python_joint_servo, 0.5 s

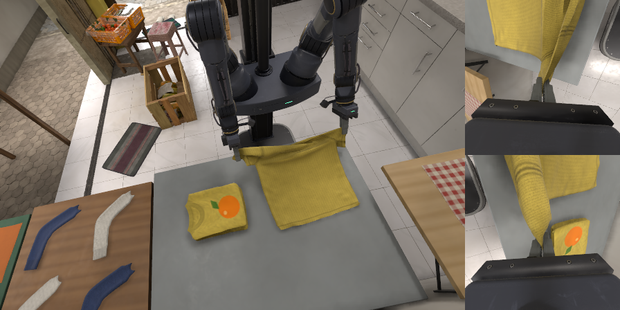R joints -19 39 -34 141 -11 -26 -87, 383 -233 106, 48 0 -88, 88 0 48, 3. L joints -34 49 -52 141 -32 -32 -58, 383 232 106, 48 0 -88, -88 0 -48, 2. Torso joints 573. Base. Camera 866 -241 911, -53 -1 -85, 20 97 -14
right.servo_j([-0.325, 0.676, -0.591, 2.454, -0.191, -0.457, -1.523])
right.gripper.move(0.003)
left.servo_j([-0.597, 0.852, -0.908, 2.458, -0.566, -0.565, -1.012])
left.gripper.move(0.002)
torso.move(0.573)
base.move(0.000, 0.000, 0.000)

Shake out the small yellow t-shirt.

right.servo_j([-0.460, 0.497, -0.662, 2.379, -0.172, 0.090, -1.543])
right.gripper.move(0.000)
left.servo_j([-0.327, 0.457, -0.507, 2.382, -0.839, 0.125, -0.892])
left.gripper.move(0.000)
